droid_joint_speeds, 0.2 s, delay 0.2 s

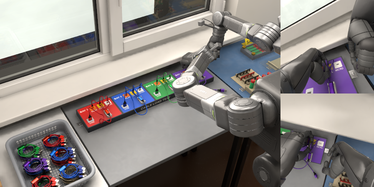R joints 85 1 -33 1 48 -89 21, 602 -156 73, -66 42 -62, 63 -13 -76, 9, tips 18 30 106, 17 64 108, 6 43 74, -10 40 66, -21 39 59. L joints 71 0 -80 57 27 -58 81, 651 -78 37, 13 -22 -97, -99 -14 -10, 0, tips 16 -38 107, 19 -53 109, 6 -45 63, -10 -44 56, -22 -42 51. Torso joints 243. Base. Camera -462 888 1160, 64 -38 -67, -51 -86 0

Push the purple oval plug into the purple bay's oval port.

[-0.01, 0.01, 0.00, 0.02, 0.00, -0.01, 0.01, 0.90, 0.000, 0.000, 0.000, 0.000, 0.000, 0.000, 0.000, 0.000, 0.000, 0.000, 0.000, 0.000, 0.000, 0.000, 0.000, -0.01, 0.08, 0.01, 0.02, 0.13, 0.22, -0.30, 1.00, 0.000, 0.000, 0.000, 0.000, 0.000, 0.000, 0.000, 0.000, 0.000, 0.000, 0.000, 0.000, 0.000, 0.000, 0.000, 0.000, 0.000, 0.000, 0.00]
